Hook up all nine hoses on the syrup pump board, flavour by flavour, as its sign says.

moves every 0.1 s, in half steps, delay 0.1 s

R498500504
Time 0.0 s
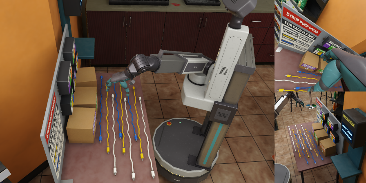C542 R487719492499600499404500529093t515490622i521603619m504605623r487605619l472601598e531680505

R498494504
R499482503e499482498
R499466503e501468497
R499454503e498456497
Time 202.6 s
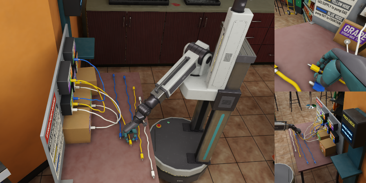C542 R508832500513595473402509483023t515529622i524567623m506567622r491532578l482532571e545771537

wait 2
Rt500501500i500498500m500499500
Rt500504500i500495499m500496500
hold
Rt500504500i500496499m500496500
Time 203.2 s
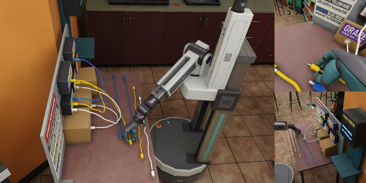C542 R508832500513595473402509483019t515531622i524564623m506565622r491532578l481532571e545771537

Rt500504500i500499500m500496500
R498500501t500504500
Rt500499500i500502501m500496501
Ri500504501m500496501
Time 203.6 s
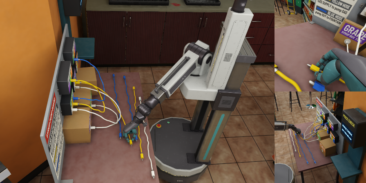C542 R508832500513595473402509483013t515534622i524562622m507561622r491532578l482532571e545771537

Rt500503499i500501500m499500500
Rt501512496i499496499m499498498r500499497l501500498
Rt502519493i499492498m499496497r500499496l502499496
Rt502518493i499492498m500493496r500499496
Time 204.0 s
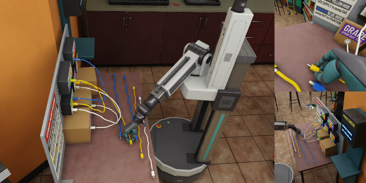C542 R508832500513595473402509483012t515534622i524563623m506559623r491532578l482532570e545771537

Rr500499496l502499496
Rr500499496l502500496
Rr500499496l501499496
Rm499492497r500499496l501499496
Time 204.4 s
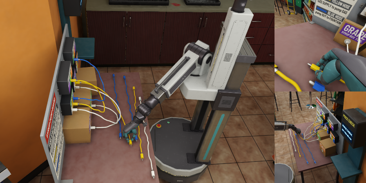C542 R508832500513595473402509483010t516537621i524563623m506560622r492530573l483531564e545771537

Rr500499496l501499496
hold
Rr500499496
R498494508501502502500
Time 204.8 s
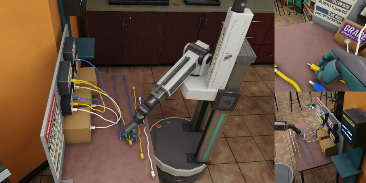C542 R508832500513595473402509483010t516537621i524563623m506560623r492529569l484530560e545771537

R498484520502506503500r500499496l500501499
R492464533504514502500
R480438543507524500500
R468420543506530494500m500491496r500500497l500501499
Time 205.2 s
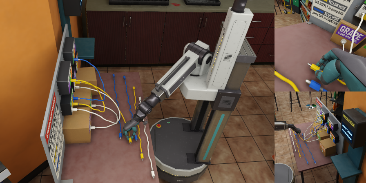C542 R507826505510596474401508491009t516537621i524563623m506560623r492528567l483530558e546764540

R460412539503532489500
R456410535500534486500
R453408534498534485500
R453406534496534486500r500501498
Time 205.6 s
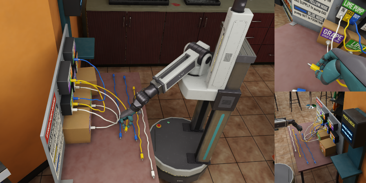C542 R498807514512596473403516516009t516537621i524563623m506560623r492528565l483531556e538747542

R456406539494534490500
R461406543494536494500
R465408545494536499500
R466408547493536504500
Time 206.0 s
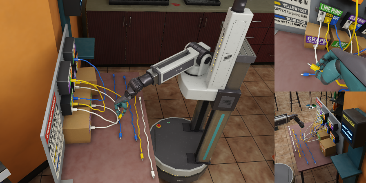C542 R490788521511594466410524537009t516537621i524563623m506560623r492529564l483531556e532734545

R467408549494536509500
R467410549495534510500
R467408549495536510500
R463410547495536510500
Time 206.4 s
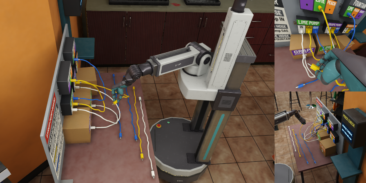C542 R482765533494592460424521561009t516537621i524563623m506560623r492529564l483531556e530715551

R458410543495534510500
R449410536494532506500
R441412527496530498500
R427424512496530490500
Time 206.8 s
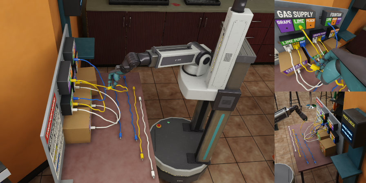C542 R472745541479589460440521577009t516537621i524563623m506560623r492529564l483531556e522700553

R413440493495530484500
R406464474496530482500
R405490460496530482500
R407512452495530484500
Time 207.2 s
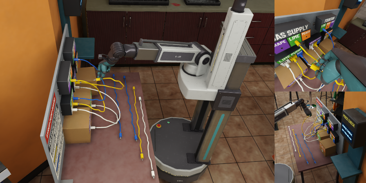C542 R454734538481590462463530588009t516537621i524563623m506560623r492529564l483531556e495689542

R413526448496530486500
R432526455496528490500
R455520469498520497500
R476512484499510498500
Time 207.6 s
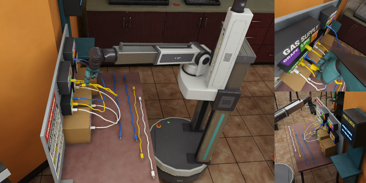C542 R437739527481591463486535593009t516537621i524563623m506560623r492529564l483531556e475691530

R491504496
R498500501
hold
hold
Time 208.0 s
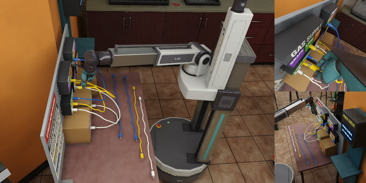C542 R435741526481591463488535593009t516537621i524563623m506560623r492529564l483531556e473692529

hold
hold
hold
R488498500501502502500
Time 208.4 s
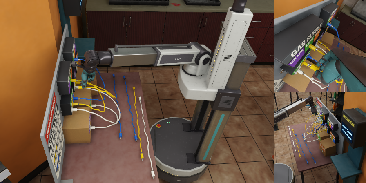C542 R435741526481591463488535593009t516537621i524563623m506560623r492529564l483531556e474692529

R476498499500502504500
R469500496499502506500
R467500497499502506500
R470498497
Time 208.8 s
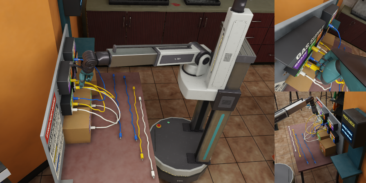C542 R430740524477590463488535593009t516537621i524563623m506560623r492529564l483531556e469692528

R477498500
R482500502
R485500502
hold
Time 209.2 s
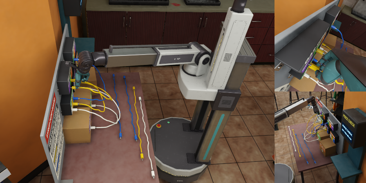C542 R425740524477590463488535593009t515537621i524563623m506560623r492529564l483531556e466692527

hold
hold
R488500500t503519492i498490497m499489495
R482500497499502503500t504528485i498485495m499484492l501500501
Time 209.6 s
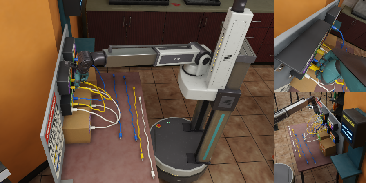C542 R424740524477590463488535593009t515538621i524562622m506560623r492529564l483531556e465692527

R479502497t505530484i498484495m499483492
R477502498t504524488i498487496m500486493
R475502497t504519492i498490498m501489495r499501500l500500502
R475504494t504513495i499493498m502491496r499501501l500500504
